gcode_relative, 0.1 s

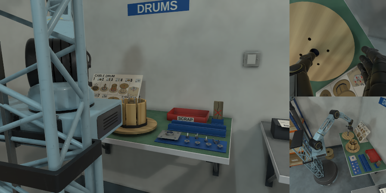R 770 426 906, 3 2 -100, 76 64 3, 136, tips 0 -81 176, 30 78 178, 0 78 178, -30 78 178. Base. Camera -392 -371 1231, 93 30 -20, 30 -95 -1

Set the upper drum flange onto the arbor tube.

G91 G1 X-0.2 Y-0.2 Z-6.9
